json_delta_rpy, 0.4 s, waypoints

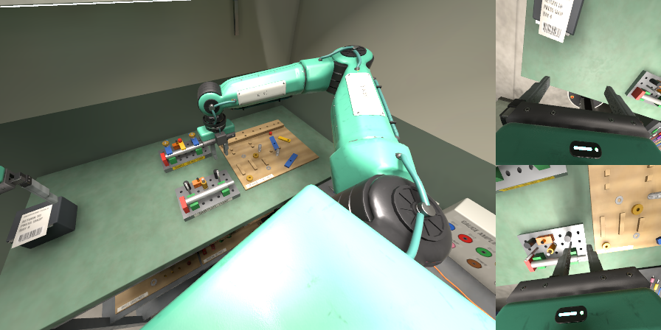R 513 -252 1012, 0 0 -100, -19 -98 0, 32. L 566 238 1093, 0 0 -100, 0 -100 0, 110. Base. Head -40 48. Camera 116 -51 1439, 51 -43 -75, -64 -77 0

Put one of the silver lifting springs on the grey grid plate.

{"right": {"position": {"x": 16.5, "y": -166.4, "z": -0.9}, "rotation": {"roll": -0.2, "pitch": 0.0, "yaw": 0.0}}, "left": {"position": {"x": 0.3, "y": -0.2, "z": 0.6}, "rotation": {"roll": 0.0, "pitch": -0.1, "yaw": 0.0}}, "base": {"forward": -0.1, "left": 0.1, "turn_left": 0.0}}
